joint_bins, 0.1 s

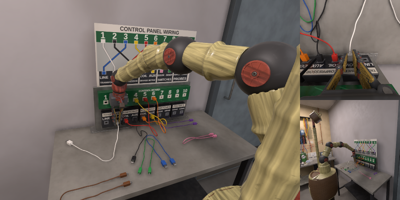R joints -22 32 50 38 -4 49 16, 758 276 91, 19 2 -98, -14 99 -1, 18. Torso joints 266. Base. Camera -116 371 612, 87 -28 -40, -27 -96 8

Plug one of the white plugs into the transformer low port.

128 129 127 128 128 129 129 54 128 128 128 128
